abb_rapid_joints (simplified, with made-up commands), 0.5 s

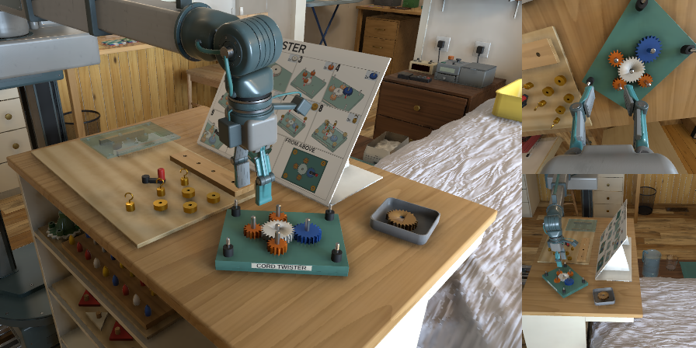R joints -3 87 204 204 5 -89 105, 908 59 96, -4 9 -100, 98 -21 -6, 49. Torso joints 675. Base. Camera 1342 -390 430, -61 66 -44, 73 69 2
MoveAbsJ [-2.6,87.2,204.5,204.5,5.3,-89.3,104.7], v10, fine, tool0;
g_MoveTo 49.2;
Set_torso [674.5];
Set_base [0.0,0.0,0.0];

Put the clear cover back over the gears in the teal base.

MoveAbsJ [3.8,85.9,150.2,150.2,20.7,-95.0,114.5], v500, fine, tool0;
g_MoveTo 42.9;
Set_base [0.0,-0.2,0.0];
